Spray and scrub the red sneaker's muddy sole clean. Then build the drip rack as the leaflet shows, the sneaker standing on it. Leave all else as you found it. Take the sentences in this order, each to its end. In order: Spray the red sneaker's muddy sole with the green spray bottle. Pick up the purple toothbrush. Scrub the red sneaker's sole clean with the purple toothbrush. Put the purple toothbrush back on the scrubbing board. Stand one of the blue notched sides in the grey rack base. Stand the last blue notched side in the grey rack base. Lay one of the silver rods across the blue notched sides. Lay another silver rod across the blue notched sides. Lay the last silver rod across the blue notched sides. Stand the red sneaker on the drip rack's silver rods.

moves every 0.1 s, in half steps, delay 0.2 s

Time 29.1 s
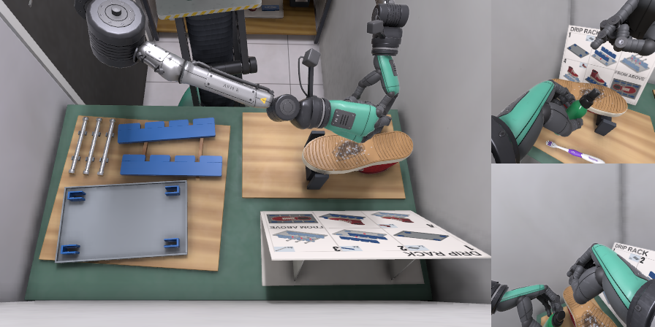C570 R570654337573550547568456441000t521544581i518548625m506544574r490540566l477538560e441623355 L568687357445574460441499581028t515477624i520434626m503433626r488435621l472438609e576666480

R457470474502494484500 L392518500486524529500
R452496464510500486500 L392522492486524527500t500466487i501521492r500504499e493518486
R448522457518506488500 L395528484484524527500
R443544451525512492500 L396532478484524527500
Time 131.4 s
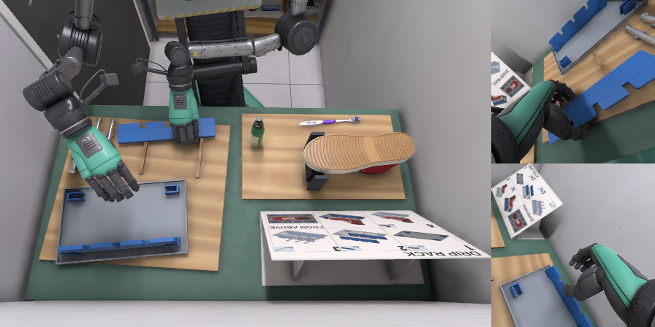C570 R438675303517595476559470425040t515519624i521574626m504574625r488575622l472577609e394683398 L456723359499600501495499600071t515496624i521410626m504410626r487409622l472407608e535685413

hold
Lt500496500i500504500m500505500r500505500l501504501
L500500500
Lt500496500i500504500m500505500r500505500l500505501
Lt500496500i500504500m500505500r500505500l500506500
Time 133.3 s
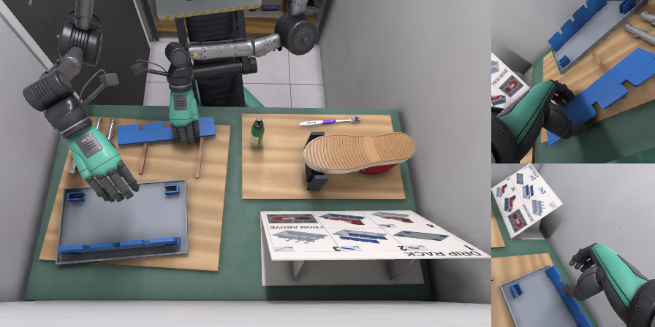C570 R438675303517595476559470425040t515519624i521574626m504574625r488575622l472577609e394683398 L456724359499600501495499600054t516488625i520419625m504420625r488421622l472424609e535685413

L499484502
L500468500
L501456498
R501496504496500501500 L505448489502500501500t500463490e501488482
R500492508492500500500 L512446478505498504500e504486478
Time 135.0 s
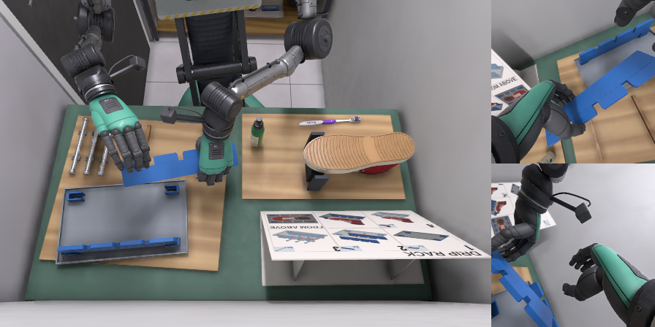C570 R449670313514571432561439449040t515519624i521574626m504575625r488575622l472577609e402691428 L475694320466588533489461592054t516488624i520419626m504420625r488421621l472424609e540664389

R553524510479498501500e510500523 L509472461511494511500
R533516507488498499500e507500512 L507482475507496506500
R515506504e499500504 L503492488503498503500
R506502502498500499500e498500499
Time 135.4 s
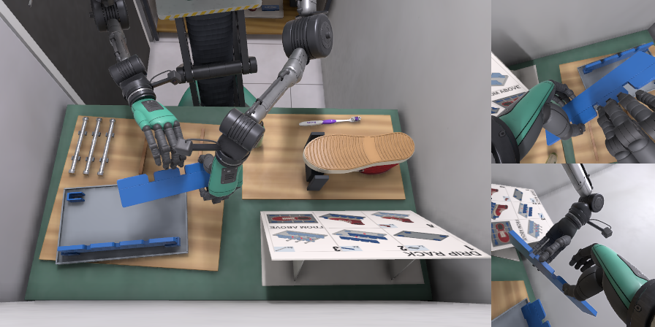C570 R463676315514558420561432461040t515519624i521574626m504575625r488575622l472577609e406691434 L477687309455579541490450586054t515488624i522419626m504420625r488420621l472424609e536656383

hold
hold
R499502496t500504500i500496500m500497500r500497500l500498500
R501510490499502498500t500506500i500493500m500495500r500495500l500496500e494498492
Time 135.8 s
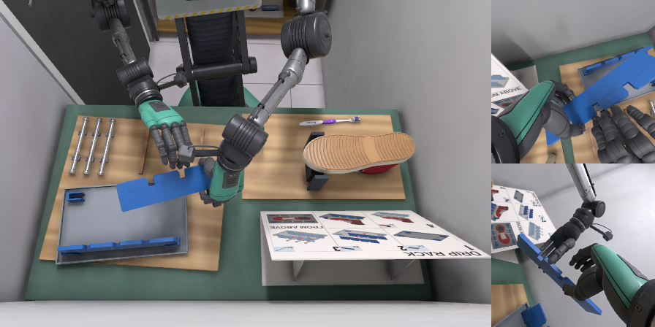C570 R464677315514557419561431462040t515519624i521574626m504575625r488575622l472577609e405691434 L478686308454579542490449585054t515488624i522419626m504420625r488420621l472424609e535656383

R503518480497502495500m500495500r500495500e492498485
R505524474497502495500t500505500i500493500m500495500r500495500l500496500e498500483
R504526470t500504500i500493500m500495500r500495500l500495500
R506524471499502498500t500504500i500493500m500495500r500495500
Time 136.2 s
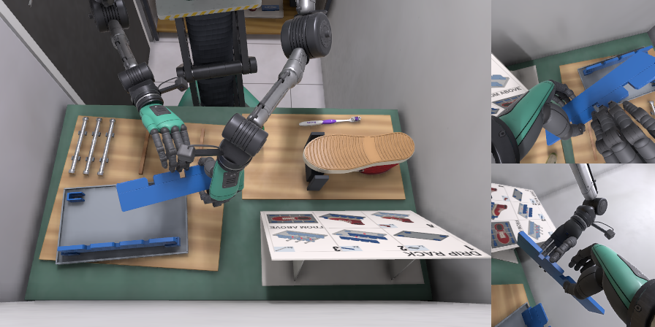C570 R464680312514556418559429462029t515525624i521568626m504570625r488570622l472573609e404691431 L478686308454579541490449585054t515488624i522419626m504420625r488420621l472424609e535656383

R504516476t500504500i500493500m500495500r500495500l500495500
R502510484t500504500i500493500m500495500r500495500l500495500
R500504492t500504500i500493499m500495500r500494500l500494500
R501502498t500505500i500494499m500495500r500494500l500494500
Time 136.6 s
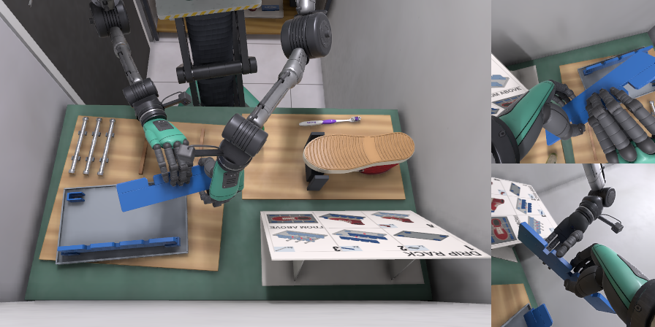C570 R465684307514555418558428462017t515529624i521560626m504564625r488564622l472568609e405692427 L478686308454579541490449585054t515488624i522419626m504420625r488420621l472424609e535656383

Rt500505500i499499499m500495500r500494500l500494500
Rt499500500m500495500r500494500l500494500
Rm500495500r500494500l500494500
Rm500494500r500495500l500494500
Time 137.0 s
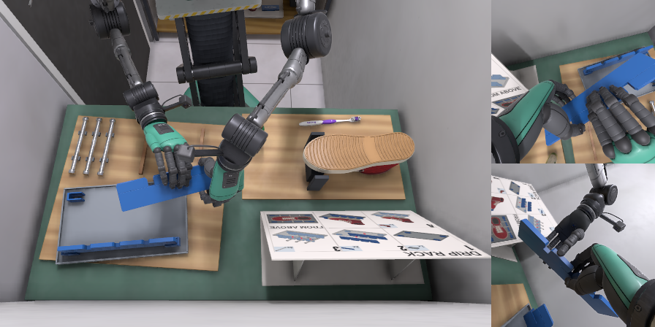C570 R465684306514555418558428462009t515533625i521557626m504558626r488557622l472560610e406692427 L478686308454579542490449585054t515488624i522419626m504420625r488420621l472424609e535656383

Rt500503499m500500499 Lt500472495i499515498m500510499r500504500
Rt501510497i500495498m500499498l501497500 Lt500490499i500505499m500503499r500501500
Rt501515496i500492498m500498498 Lt500501500i500499500m500499500r500499500l500499500
Rt501515496i500492497m500496498 Lt500501500m500499500r500499500l500498500
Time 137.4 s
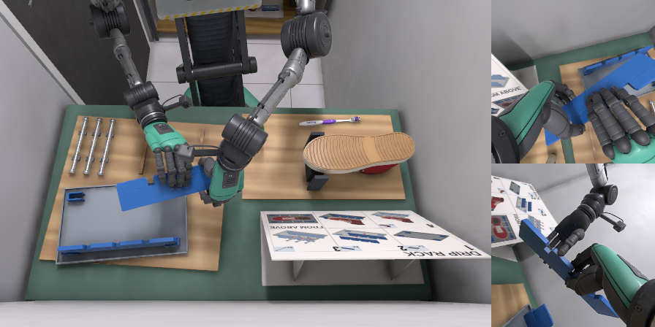C570 R465685306514555418558428462007t515534624i521557625m504555625r488551622l472553610e406692427 L478686308454579542490449585055t515489625i521419626m504419626r488420622l472424609e535656383

Rt501513496i500491497r500497499 Lt500501500i500498500m500498500r500498500l500497500
Rt501513496m500496498 Lt500502500i500498500m500498500r500497500l500497500
Rr500497498 Lt500506500i500494500m500494500r500494500l500493500
Rr500498499 Lt500510500i500490500m500490500r500490500l500486499
Lt500507500i500492500m500492500r500492500l500487498
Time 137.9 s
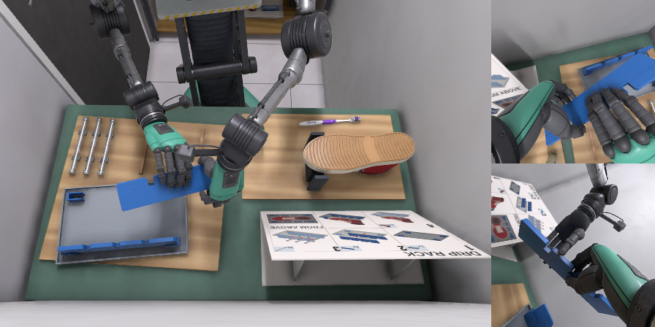C570 R465685306514555418558428462005t515535624i521557625m504554625r487550622l473553610e406692427 L478686308454579541490449585062t515492625i522415626m504416626r488416622l472420609e535656383

Lt500503500i500497500m500496500
Lt500499500i499501500
hold
hold
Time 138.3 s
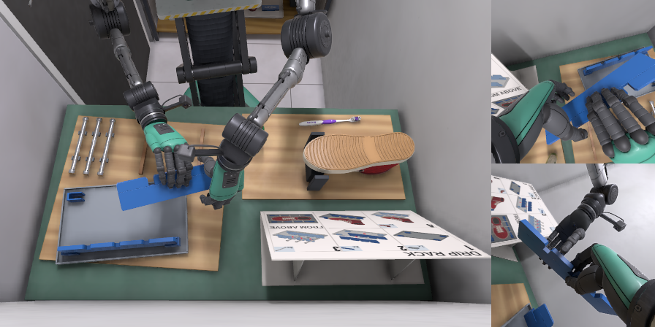C570 R465685306514555418558428462005t515535624i521557625m504554625r487550622l473553610e406692427 L478686308454579541490449585076t515499625i521408626m504408626r488408622l473410609e535656383

hold
L502498501
L505492497
L510484492
R492498498504500501500t500513496m501497500 L518474488498502499500
R481500495508502500500 L524470488494504498500
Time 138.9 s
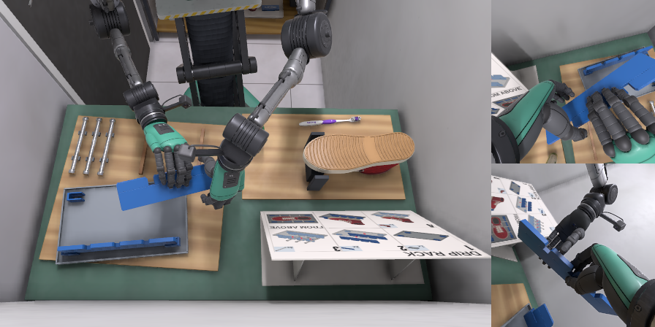C570 R465685306514555418558428462005t515535624i521557625m504554625r487550622l473553610e406692427 L479685308454579541490449585075t515498625i521408626m504408626r488408622l473410609e536655383

R459500489515504500500 L532474490488510499500
R440500484521506499500 L536482495482514497500
R421498479530508498500 L538494504474518495500
R410500473535510499500 L539504510471522494500
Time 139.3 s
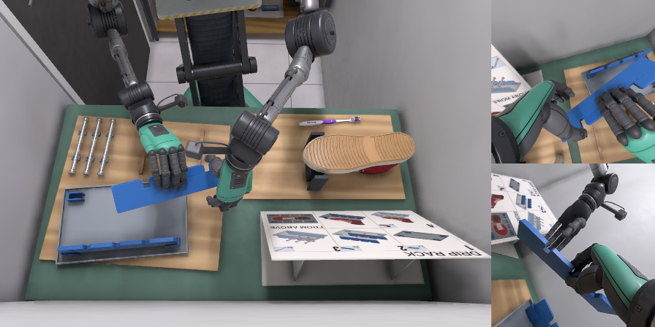C570 R459685304513561422557431455005t515535624i522556625m505554626r487551622l473553610e402691425 L484680305457582539494455589075t515498625i521408626m504408626r488408622l473410609e540654383

R402500471537512500500 L539510515471522494500
R400502471537512500500t500515495i499491497m500497498r501497498 L539510517471522494500
R403504474537512500500t499514495e463478455 L535512518469524494500
R411508478537512500500t500516495i499490496 L530514519469524494500
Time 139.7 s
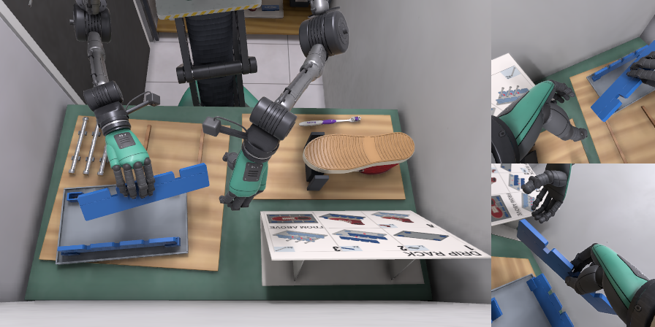C570 R440686300508579439552444436005t515535624i522556625m505554626r487551622l473553610e392687417 L493681307466590526506474597075t515498625i521408626m504408626r488408622l473410609e550661390

R426518490537512500500t500518493i499489495 L514518525471522494500
R443528503537514500500t500516495i499490496 L497522532471522494500
R468542520537514502500t500515495i499491497 L476530541471522494500
R485552531537514502500t500515495 L460536547469522494500
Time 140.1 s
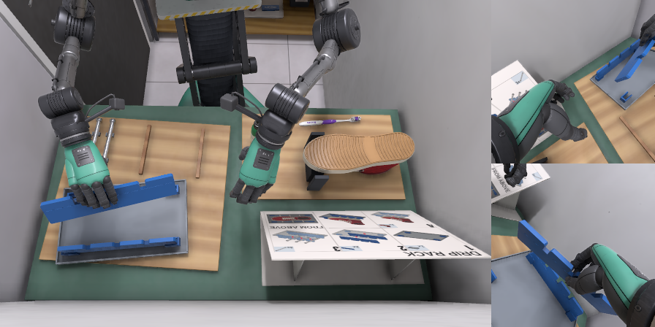C570 R423690297505592462546464419005t515535624i521556625m505554625r488550621l473553610e386683409 L498684311473596509521496598075t515498625i521408626m504408626r488408622l473410609e559667399

R494558538534514503500i499490496 L451536551471522494500
R498558537532514503500 L454534548472520495500
R500552529527512501500 L463528538478516496500
R501542521518508501500 L472522528484510498500
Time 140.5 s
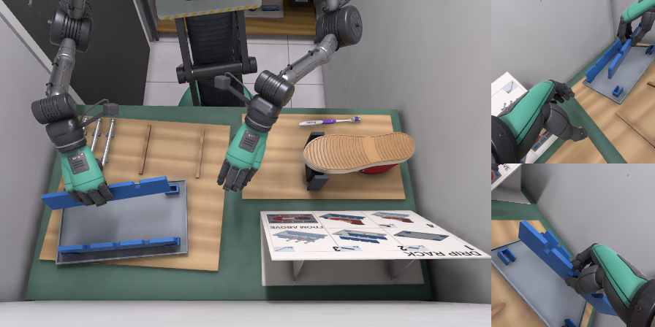C570 R419701304501599486537487408005t515535624i520556625m505554625r488550621l473553610e387683409 L490691320478597492537516592075t515498625i521408626m504408626r488408622l473410609e561674409

R501528513510504501500 L484512514492506500500
R500516506 L494506507
R499506502502500501500
L499500502500500500500
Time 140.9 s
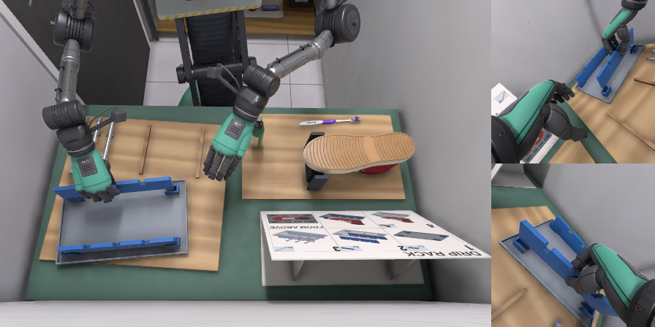C570 R419709309500600498532498405005t515535624i520556625m505554625r488550621l473553610e388683410 L485695325479596483543525587075t515498625i521408626m504408626r488408622l473410609e562677413

hold
hold
R502500501501502502500
R504502501505504505500
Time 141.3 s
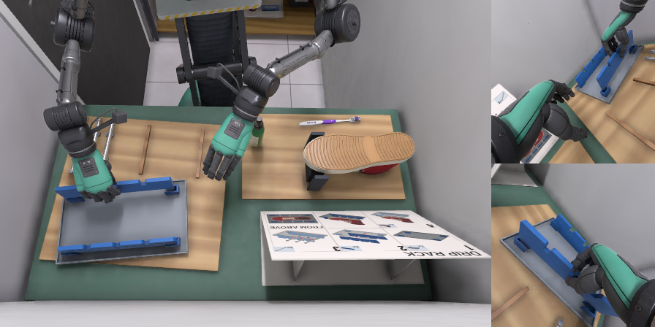C570 R419710309500600499532499405005t515535624i520556625m505554625r488550621l473553610e388683410 L485695325479596483543525587075t515498625i521408626m504408626r488408622l473410609e562677413

R504504501507504506500
R502504501505502504500
hold
hold
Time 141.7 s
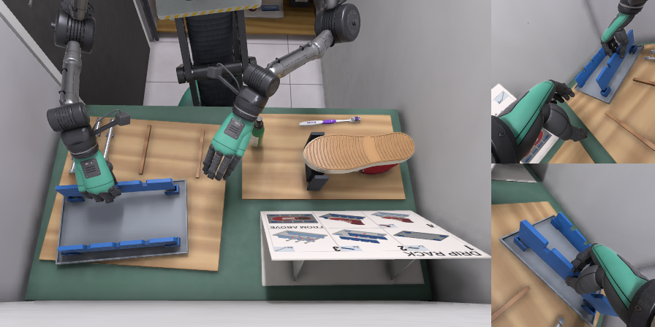C570 R420711309497600502530503405005t515535624i520556625m505554625r488550621l473553610e388683408 L485695325479596483543525587075t515498625i521408626m504408626r488408622l473410609e562677413

hold
hold
R502506501
R502514501
R500514500t499516494m500498499r500499499
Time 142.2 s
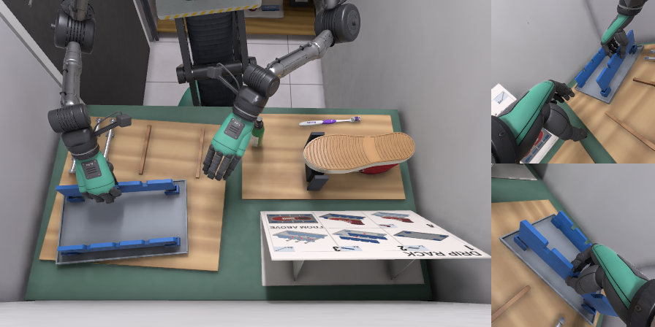C570 R420711309497600503530504405005t515535624i520556625m505554625r488550621l473553610e388683408 L485695325479596483543525587075t515498625i521408626m504408626r488408622l473410609e562677413

R500508500
R504504501
R508502502
R506504502501502496500
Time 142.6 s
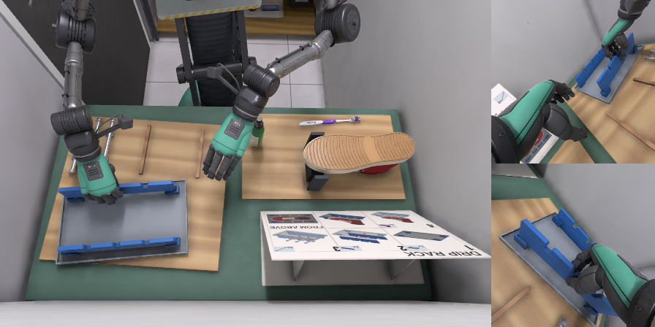C570 R420714309497600503530504405005t514535624i520557625m504554625r487551621l473553610e389684409 L485695325479596483543525587075t515498625i521408626m504408626r488408622l473410609e562677413

R502508501502500494500t500517494i500488495m500496498
R499514502502500494500t501519493i500487495r501498499
R498516501502500494500
hold
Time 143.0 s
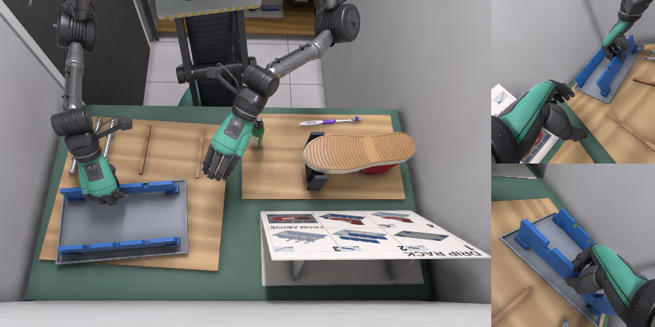C570 R420715309500600503529503404005t514535624i520557625m504554625r488551621l473553610e389684409 L485695325479596483543525587075t515498625i521408626m504408626r488408622l473410609e562677413

hold
hold
R500504500499500502500t502527489i500483493m500494498
R499502502498500506500t502529487i499482492m500494497
R499506502500498508500t502530487i499481492m500493497l500499500
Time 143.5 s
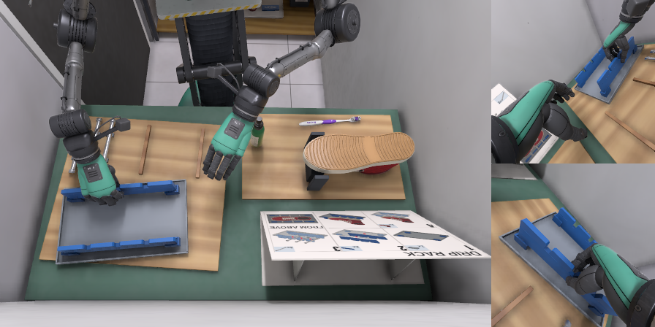C570 R420716309501600503529503404005t514535624i520556625m504554625r488551621l473553610e389684409 L485695325479596483543525587075t515498625i521408626m504408626r488408622l473410609e562677413

R500510500500498508500t502529487r500497499
R498514499
R503522503501500502500
R505524504
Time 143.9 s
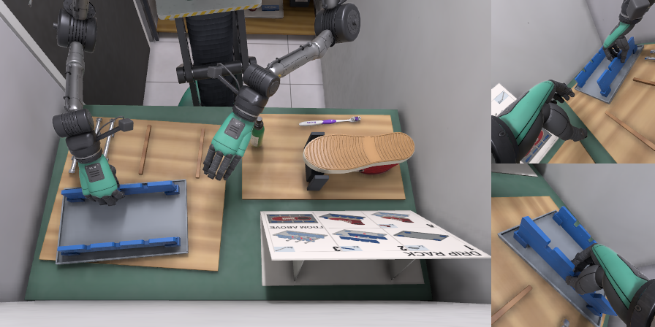C570 R419717309496600502529503404004t518535624i527556625m504553625r488550621l473552610e389684409 L485695325479596483543525587075t515498625i521408626m504408626r488408622l473410609e562677413

R505526504t498531486i492481491m501496498
R505532504
R505536504502498499500
R505532505t501532486i491486494m500494497
